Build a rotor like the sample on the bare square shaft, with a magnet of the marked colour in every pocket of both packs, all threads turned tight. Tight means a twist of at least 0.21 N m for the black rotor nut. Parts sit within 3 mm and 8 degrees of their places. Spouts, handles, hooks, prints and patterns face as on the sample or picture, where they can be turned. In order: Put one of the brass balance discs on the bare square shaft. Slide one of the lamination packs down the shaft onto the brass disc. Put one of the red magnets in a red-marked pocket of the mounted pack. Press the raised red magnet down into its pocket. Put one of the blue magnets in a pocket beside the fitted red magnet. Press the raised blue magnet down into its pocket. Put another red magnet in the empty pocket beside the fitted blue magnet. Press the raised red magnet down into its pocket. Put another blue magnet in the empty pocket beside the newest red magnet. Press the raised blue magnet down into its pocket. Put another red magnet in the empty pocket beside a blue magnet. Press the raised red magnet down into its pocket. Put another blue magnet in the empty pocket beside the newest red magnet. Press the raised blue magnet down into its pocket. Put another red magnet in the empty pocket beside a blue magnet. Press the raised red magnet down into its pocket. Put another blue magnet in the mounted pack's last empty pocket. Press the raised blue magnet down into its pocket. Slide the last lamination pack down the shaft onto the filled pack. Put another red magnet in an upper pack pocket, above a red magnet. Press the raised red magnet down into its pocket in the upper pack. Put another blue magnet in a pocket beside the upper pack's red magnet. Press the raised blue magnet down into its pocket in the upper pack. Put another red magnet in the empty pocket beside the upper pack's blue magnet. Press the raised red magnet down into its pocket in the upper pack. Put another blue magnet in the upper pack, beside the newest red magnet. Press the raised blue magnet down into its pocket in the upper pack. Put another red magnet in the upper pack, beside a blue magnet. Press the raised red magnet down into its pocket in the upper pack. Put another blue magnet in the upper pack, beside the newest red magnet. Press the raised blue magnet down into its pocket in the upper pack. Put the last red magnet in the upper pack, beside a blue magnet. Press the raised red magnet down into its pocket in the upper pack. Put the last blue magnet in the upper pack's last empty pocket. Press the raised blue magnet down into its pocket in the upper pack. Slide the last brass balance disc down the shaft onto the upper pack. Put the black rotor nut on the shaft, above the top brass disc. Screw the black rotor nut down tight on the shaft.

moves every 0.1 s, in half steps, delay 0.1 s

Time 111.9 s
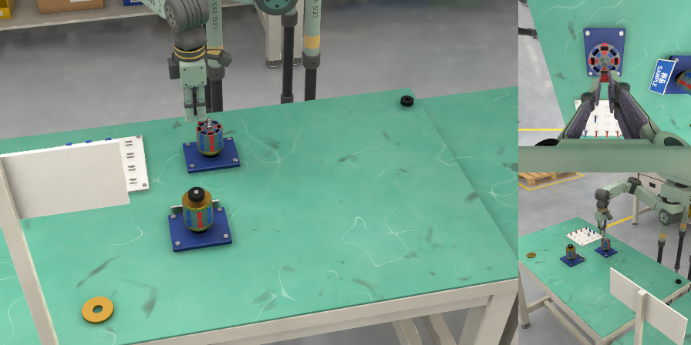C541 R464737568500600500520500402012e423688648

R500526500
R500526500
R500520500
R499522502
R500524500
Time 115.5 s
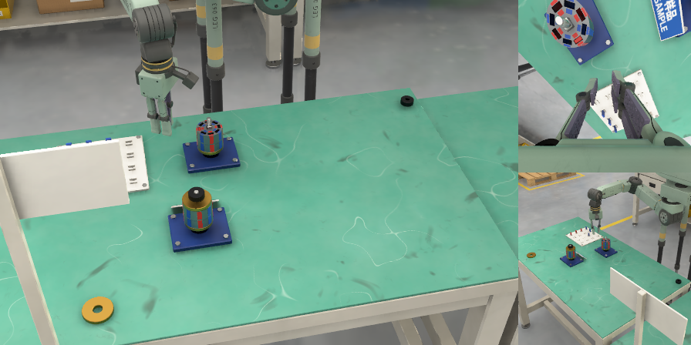C541 R445742564500600500461500408023e423688651

R453510501500542500500
R452512500500540500500
R453512498500540500500
R454512500499540502500
R454512500499540502500
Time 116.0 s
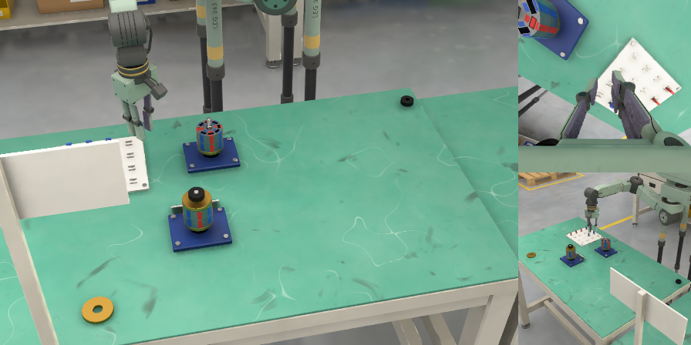C541 R434744564501600500433501426023e422688653

R453514501500540500500
R454514500500540500500
R454516500500542500500
R456518501499540502500
R456522501499542502500
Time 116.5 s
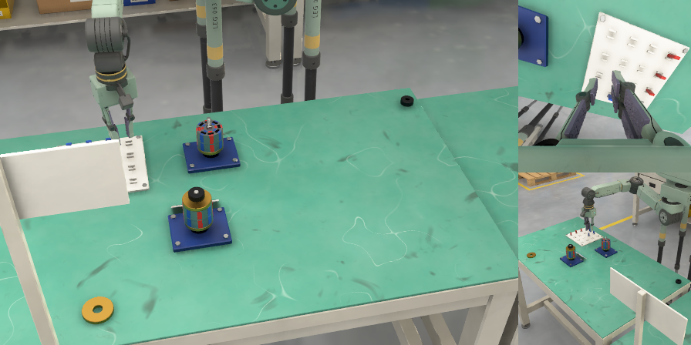C541 R421749564500600500409500459023e422689655

R462526500500538500500
R470532499500532500500
R483538499502518501500
R493540499
R500532500
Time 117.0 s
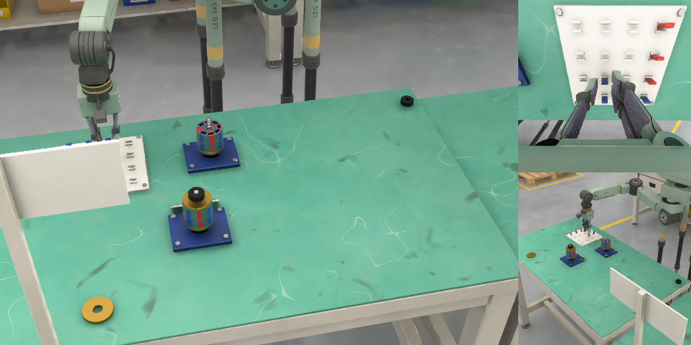C541 R414756564500600500402500480023e421692654

R500522500
R500510500
hold
hold
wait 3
R500500500500502500484
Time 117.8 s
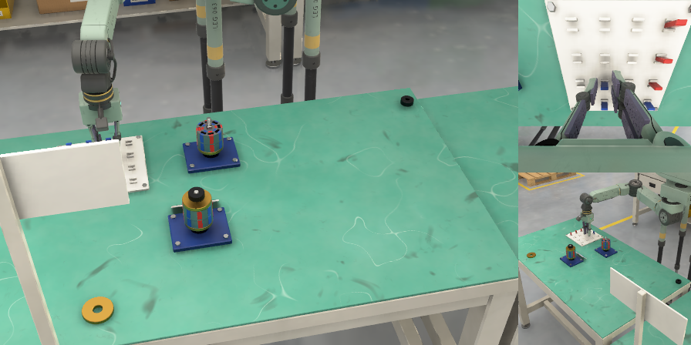C541 R414760564500600500402500480023e421694654

hold
hold
hold
hold
hold
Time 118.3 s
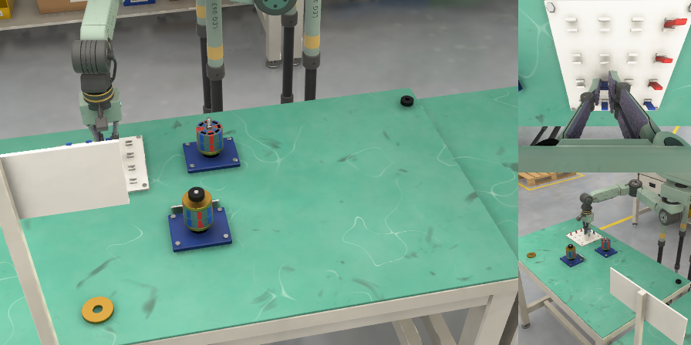C541 R414760564500600500402500481013e421694654

hold
hold
R500498500
R500488500
R504474501
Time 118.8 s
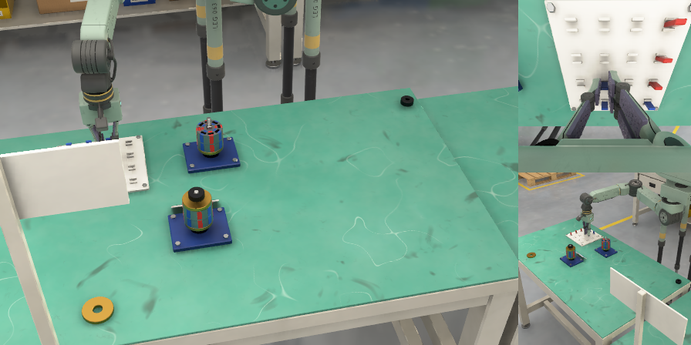C541 R414759564500600501402500481012e421694654

R523456500500510500500
R550446499500520500500
R572446499500530500500
R585448499500538500500
R590454500500542500500
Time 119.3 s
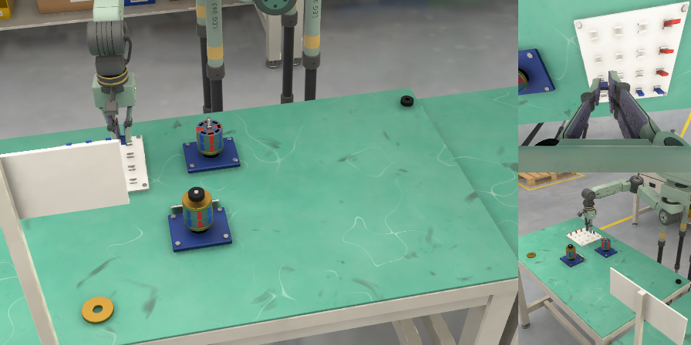C541 R428747564499600500400499501012e423685654

R592458499500542497500e509478489
R591462498500540497500e505492484
R594462498501542498500e508486481
R594466498501540498500e508488473
R595470499500540500500e506496469
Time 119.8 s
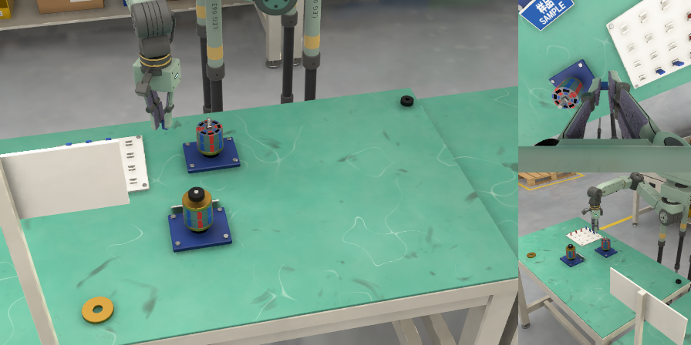C541 R449737564500600500406500534012e425680651

R588484498500536500500e508496468
R574500500501528498500e511486473
R547514499500516497500e506494482
R516520500e499506494
R501516498
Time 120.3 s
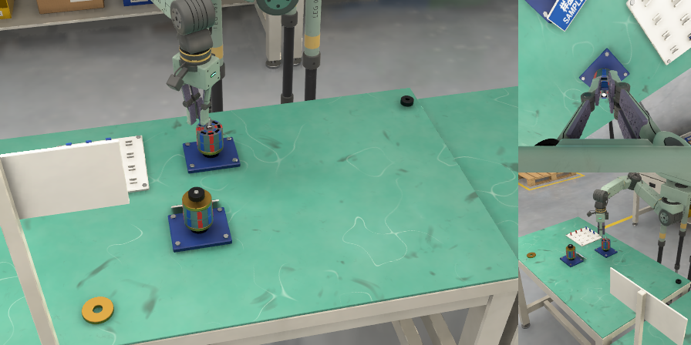C541 R467736563500600500416500555012e427678644

R497508500500500500500
hold
hold
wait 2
R500508500
R500516500
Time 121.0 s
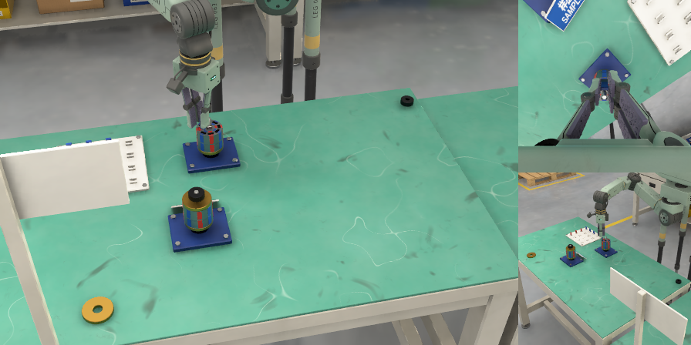C541 R467738563500600500417500555012e427679645

R501520498
R501518498
R500522500
R500524500
R500518500
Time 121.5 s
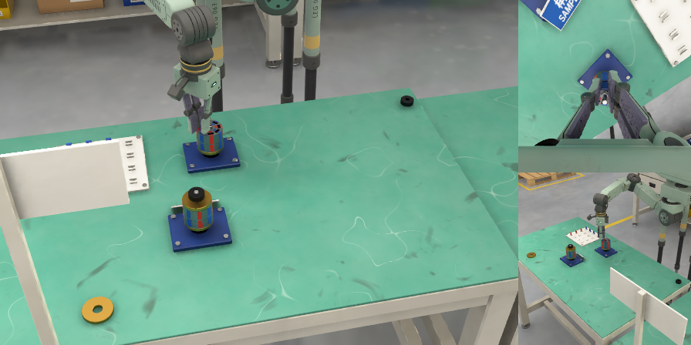C541 R467743563500600500416500555012e426682644

R500508500
hold
hold
R500502500500500500511
hold
